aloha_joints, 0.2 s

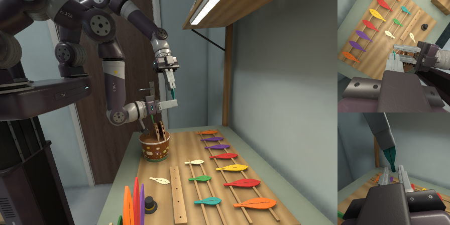R joints -25 44 59 82 0 -96 -16, 508 18 251, 91 42 0, 40 -87 28, 24. L joints -8 14 47 73 38 39 -86, 509 42 318, 16 -41 -90, -91 -41 2, 2. Torso joints 877. Base. Camera 474 -621 413, 2 96 -30, 100 -5 -6
[-0.135, 0.246, 0.818, 1.268, 0.659, 0.680, -1.498, 0.02, -0.435, 0.773, 1.023, 1.436, 0.003, -1.667, -0.283, 0.25, 0.877, 0.000, 0.000, 0.000]

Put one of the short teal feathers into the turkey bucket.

[-0.135, 0.246, 0.818, 1.269, 0.659, 0.680, -1.498, 0.00, -0.432, 0.762, 1.032, 1.452, -0.001, -1.672, -0.281, 0.25, 0.877, 0.000, 0.000, 0.000]
